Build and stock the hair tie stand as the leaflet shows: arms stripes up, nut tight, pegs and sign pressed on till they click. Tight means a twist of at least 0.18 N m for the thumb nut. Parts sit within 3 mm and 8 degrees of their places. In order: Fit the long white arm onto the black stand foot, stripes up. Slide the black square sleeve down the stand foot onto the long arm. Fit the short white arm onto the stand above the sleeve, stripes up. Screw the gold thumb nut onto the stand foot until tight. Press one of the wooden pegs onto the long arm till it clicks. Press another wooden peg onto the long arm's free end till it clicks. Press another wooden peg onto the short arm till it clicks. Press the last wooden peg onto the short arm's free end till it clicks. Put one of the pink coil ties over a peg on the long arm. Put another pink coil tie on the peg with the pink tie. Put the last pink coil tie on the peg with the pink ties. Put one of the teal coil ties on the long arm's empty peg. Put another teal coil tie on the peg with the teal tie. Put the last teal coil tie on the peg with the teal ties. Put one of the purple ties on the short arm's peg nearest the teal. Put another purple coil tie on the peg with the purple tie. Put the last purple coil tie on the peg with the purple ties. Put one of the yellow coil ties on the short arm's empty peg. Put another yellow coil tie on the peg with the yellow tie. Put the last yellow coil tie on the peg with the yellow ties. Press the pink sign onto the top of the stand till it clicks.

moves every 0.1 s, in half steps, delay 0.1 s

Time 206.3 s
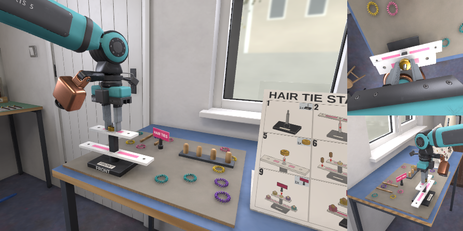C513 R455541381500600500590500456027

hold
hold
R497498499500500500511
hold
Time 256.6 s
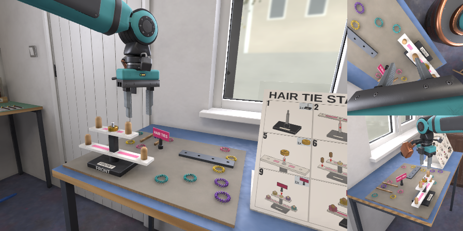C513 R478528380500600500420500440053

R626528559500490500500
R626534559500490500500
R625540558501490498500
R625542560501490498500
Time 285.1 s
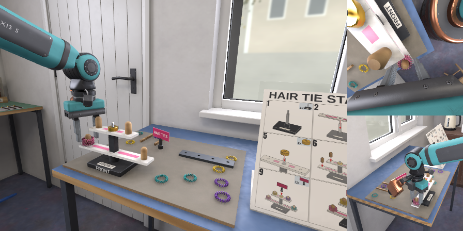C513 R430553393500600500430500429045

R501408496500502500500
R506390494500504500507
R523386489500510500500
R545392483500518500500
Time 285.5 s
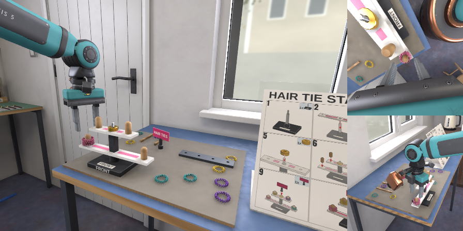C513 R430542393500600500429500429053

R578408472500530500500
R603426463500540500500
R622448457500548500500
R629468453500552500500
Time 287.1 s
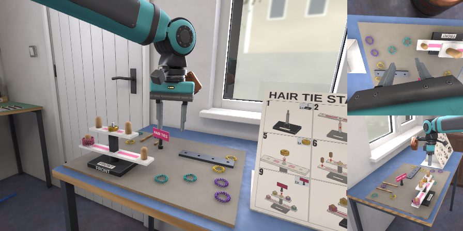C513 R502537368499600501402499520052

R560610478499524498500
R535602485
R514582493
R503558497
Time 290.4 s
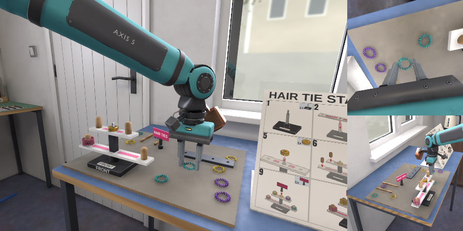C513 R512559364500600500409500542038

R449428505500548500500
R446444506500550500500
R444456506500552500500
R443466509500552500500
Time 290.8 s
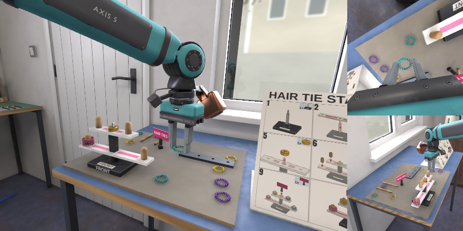C513 R505548366500600500423500564038

R444474507500552500500
R444478507500552500500
R444484508500552500500
R444488507500552500500
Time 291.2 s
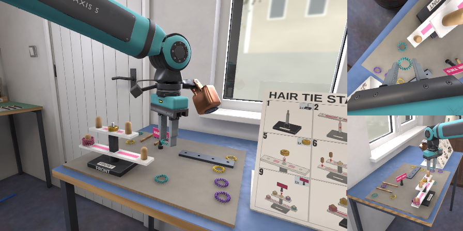C513 R496544367500600500445500583038

R445492506500552500500
R444496507499552502500
R447498508500548500500
R451500506500544500500
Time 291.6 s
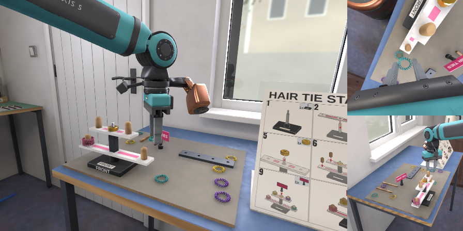C513 R488543368500600500471500596038

R459504506500538500500
R467504503500530500500
R478510501500520502500
R486518500
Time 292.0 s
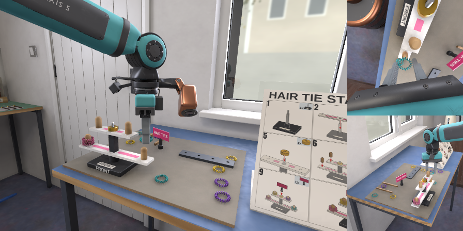C513 R482544369500600500491500600038

R492520499
R496514500502502500500
hold
hold
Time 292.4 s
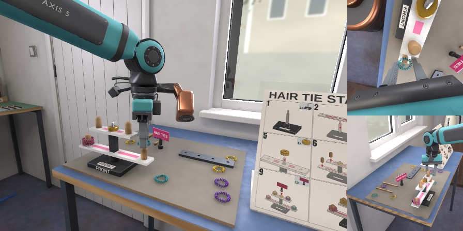C513 R481547369499600500494500600038

hold
R498514500
R498530500
R498544500
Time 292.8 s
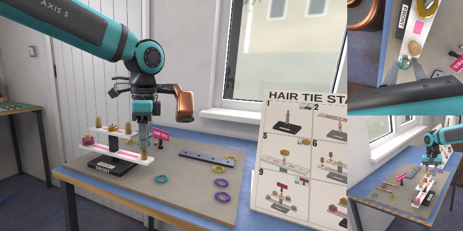C513 R481548369500600500494499600038

R498548498
R498542498
R498534498
hold
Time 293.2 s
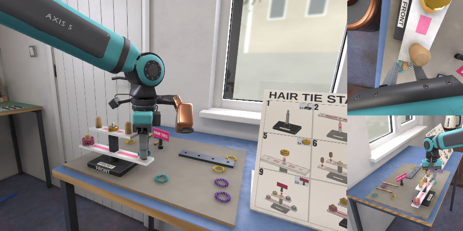C513 R481555369499600500494500600038

R498510500
hold
hold
hold
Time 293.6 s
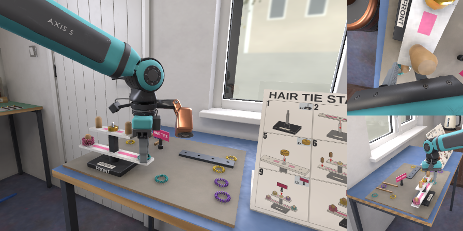C513 R481558369500600500494500600038

hold
R498496498500500498510
R498496498500500498508
hold
hold
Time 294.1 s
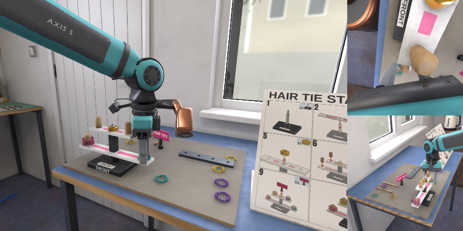C513 R481557369500600500494500600046

R498484500
R498458500
R498428500
R498402502
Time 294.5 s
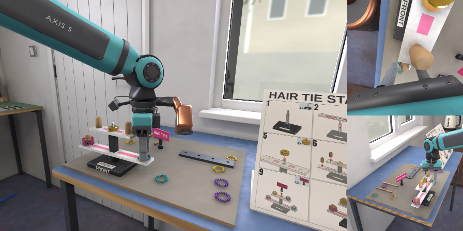C513 R481555369500600500494500600046

R495390510500504500507
R490388527500508500500
R485400553500514500500
R479414583500522502500
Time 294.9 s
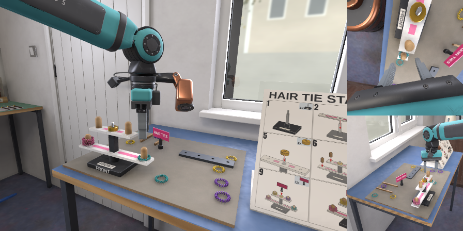C513 R480538371501600501496499600053

R474432607500528502500
R467450626500532502500
R464468634500534500500
R462486640500536500500
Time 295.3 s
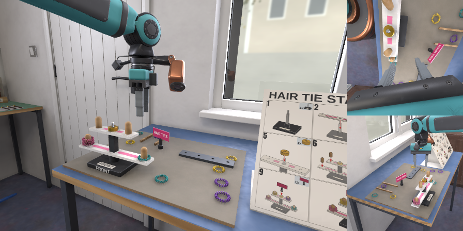C513 R477528388500600500511500599053

R463498640500538500500
R464510641500538500500
R465520641502536500500
R463530641502536501500
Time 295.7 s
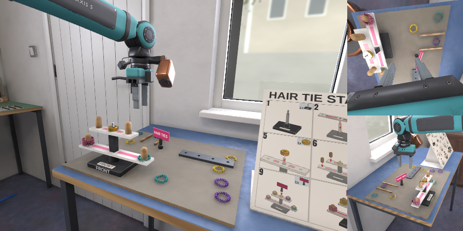C513 R471528410500600499531501595053

R465540638503534501500
R465550634501534502500
R468560628500534500500
R468570623500532500500
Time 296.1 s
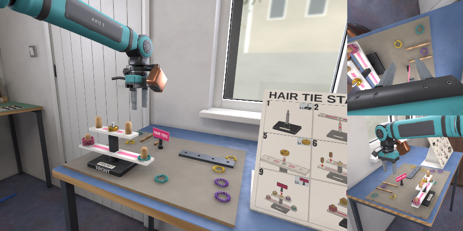C513 R466534432500600499549500587053

R471580612502530499500
R476592598503526501500
R479596574503520500500
R486594551501514502500
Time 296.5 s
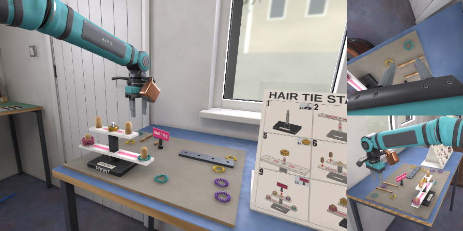C513 R462547450500600499562500578053

R490578529
R495560515
R497538505
hold
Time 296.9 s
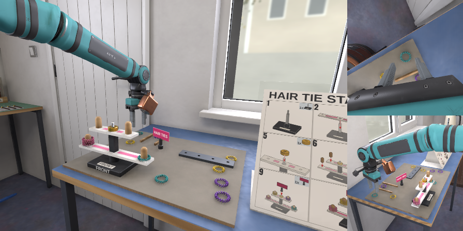C513 R460560455500600500566501575053

R499508498
hold
hold
hold
R499516498
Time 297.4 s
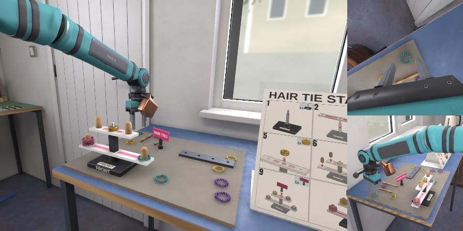C513 R460562455500600500566500575053

R497532500
R498542501
R498538501
R499524498
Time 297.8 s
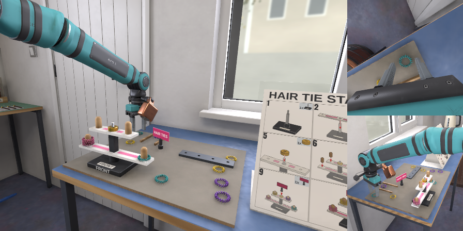C513 R460567455500600500566500575053

R499512498
hold
hold
hold
R499498498502500499481
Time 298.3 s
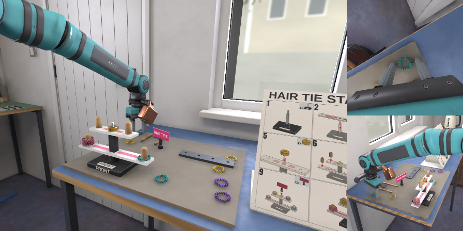C513 R460569455500600500566500575053

hold
hold
hold
R500492497
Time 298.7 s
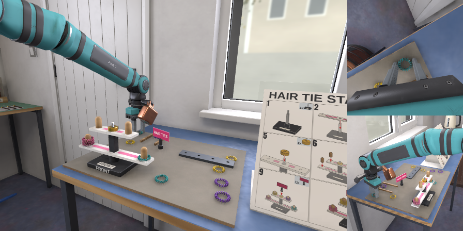C513 R460569455500600500566500575038

R503472485500500500495
R507448468
R511424440500502500500
R517410416
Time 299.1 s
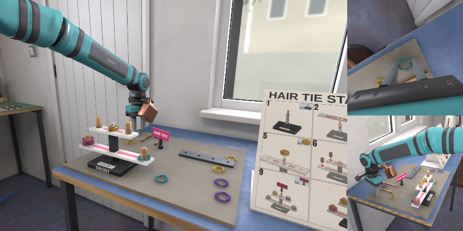C513 R461565453500600500566500575038

R523408395
R526408384500502500500
R528414377
R528418374499504498500
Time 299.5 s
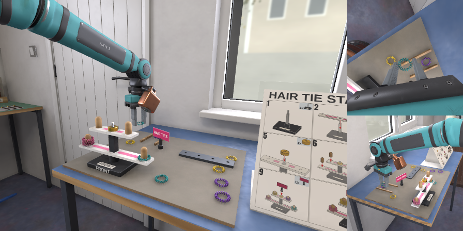C513 R465551437500600501566499575038

R528422371
R528426368497504500500
R528430367
R529434365
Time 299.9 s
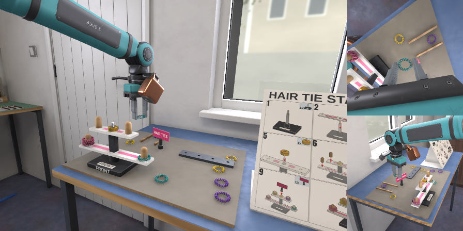C513 R469539417500600501568500573038

R531440363499502499500
R531446360499504499500
R531458357
R532470358
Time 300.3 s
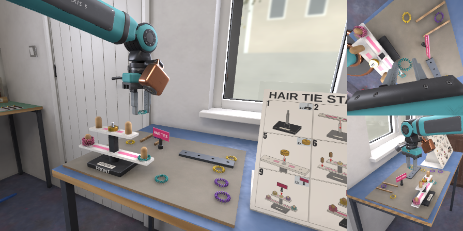C513 R474530396500600500569500572038

R529490368500502500500
R525512385
R519542410499502499500
R514564437499502499500
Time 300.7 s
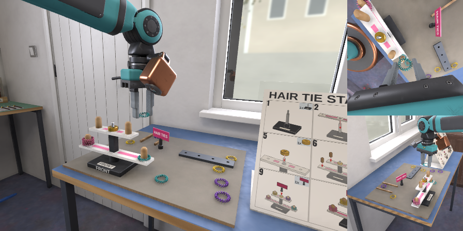C513 R479529376500600501570500572038

R506580463
R503582480
R499570493
R497554497
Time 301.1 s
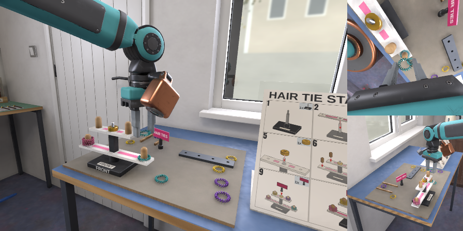C513 R481541369500600500570500571038

hold
R499514499
R499502499
hold
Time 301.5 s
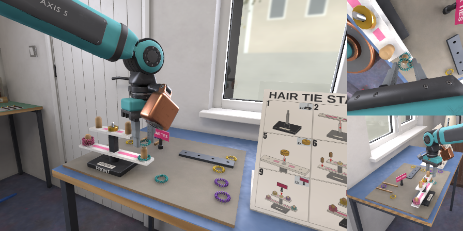C513 R481547369500600500570500571038

hold
R497510500
R497524500
R497536500
R497540500
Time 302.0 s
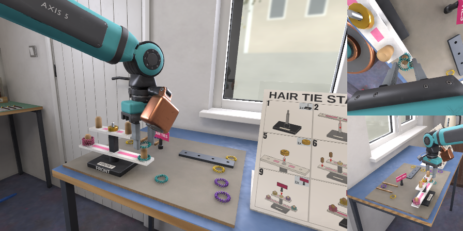C513 R481549369500600500570500571038

R497534500
R497526500
hold
R499506499
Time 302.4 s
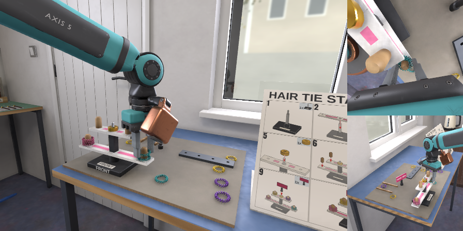C513 R481555369500600500570500571038

hold
hold
hold
R497498500500500500510
R497498500500500500508
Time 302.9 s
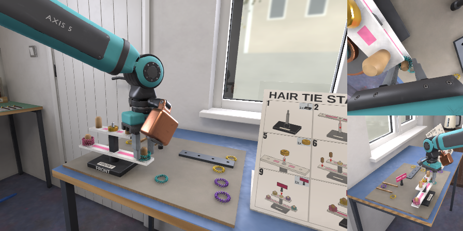C513 R481555369500600500570500571038

R499494499
R500474497
R503450494
R511436492
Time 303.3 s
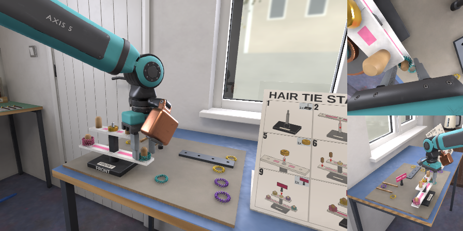C513 R481555369500600500570500571046

R521436485500502500507
R536458479
R544486473
R551524469500502500500
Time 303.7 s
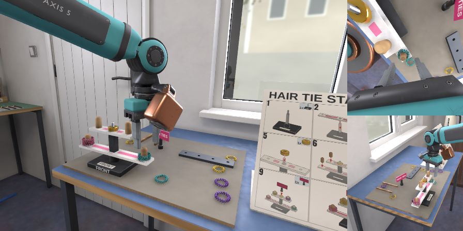C513 R484546368500600500571500571053

R551556469500504500500
R544574473
R530576482
R515562490
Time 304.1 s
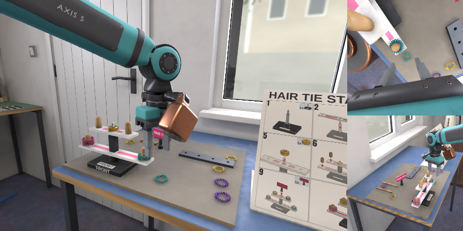C513 R492552363499600500572500570053

R506548494
R500528497
hold
hold
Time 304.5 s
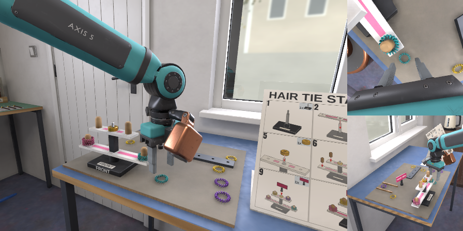C513 R494561362500600500572500569053

hold
hold
R496516499
R496534499
R496544499
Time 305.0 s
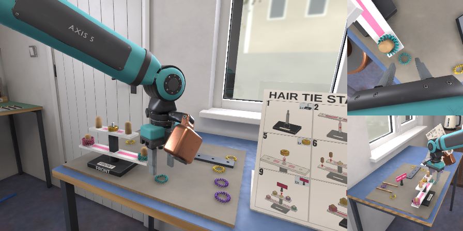C513 R494562362500600500572500569053

R497538500
R497524500
hold
hold
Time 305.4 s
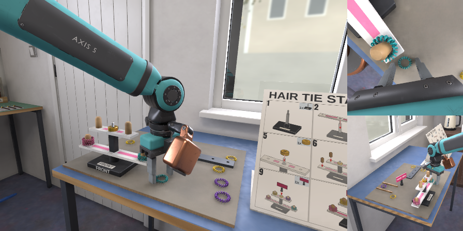C513 R494569362500600500572500569053

hold
hold
R497498500499500499481
hold
hold
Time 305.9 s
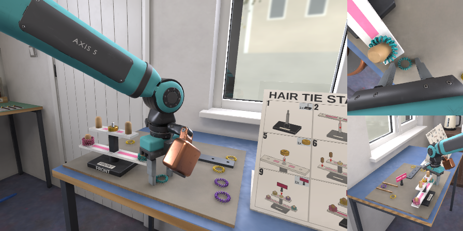C513 R494569362500600500572500569042

hold
R499482499
R499456499500500500496
R494422500
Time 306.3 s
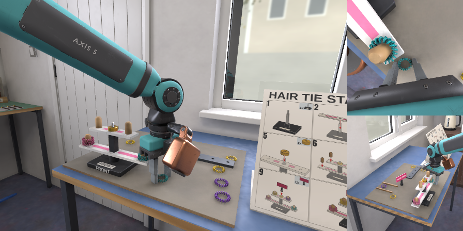C513 R494569362500600500572500569037

R489390503
R478376509
R466380515501498501500
R454404522
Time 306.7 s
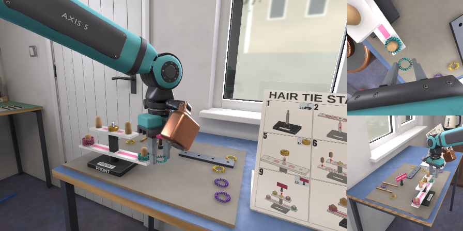C513 R492553363500600500572500569037

R445436528501496501500
R442468531
R449494526
R463512520500498500500
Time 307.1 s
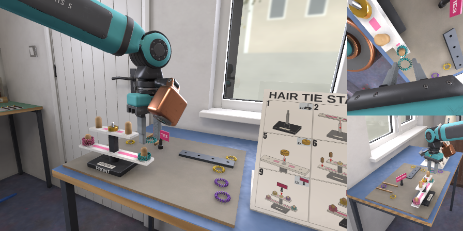C513 R484543367500600500571500570037

R477522511
R489522503
R494514500
hold
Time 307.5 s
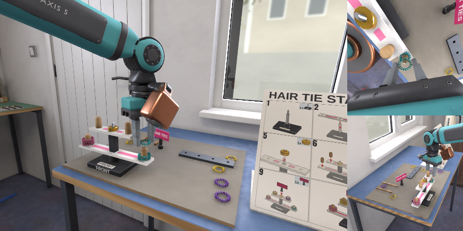C513 R481546369500600500570500571037

hold
hold
R499516499
R497530500
R497538500
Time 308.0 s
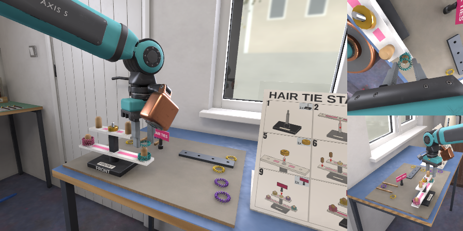C513 R481547369500600500570500571037

R497534500
hold
R499510499
hold
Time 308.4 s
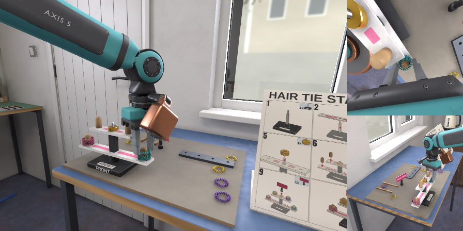C513 R481553369500600500570500571037

hold
hold
hold
R497496500500500500510
R497496500500500500508
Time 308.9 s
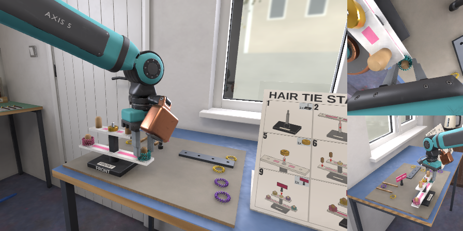C513 R481554369500600500570500571037

hold
hold
R499484499
R499460499
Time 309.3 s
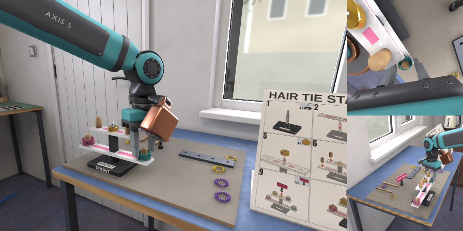C513 R481553369500600500570500571045

R499428499
R497402500
R499390510500500500507
R498394524
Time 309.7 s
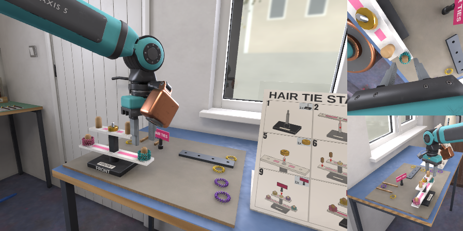C513 R481543369500600500570500571047

R501408550500500500500
R501428578
R502450605
R504472626500502500500
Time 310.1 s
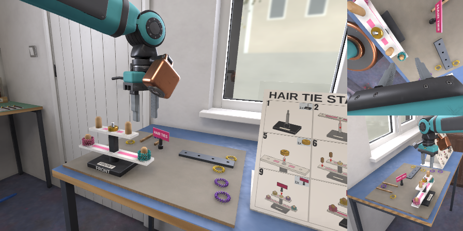C513 R481529377500600500571500571052

R504494637
R504510640
R504526641
R504536639
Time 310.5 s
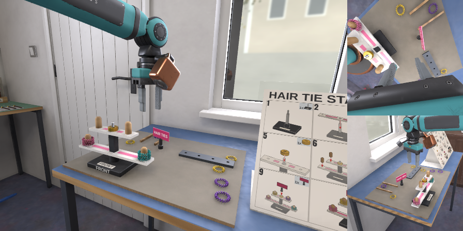C513 R482528399500600499571501570052

R504546639503502500500
R503554634
R504562630
R505572624
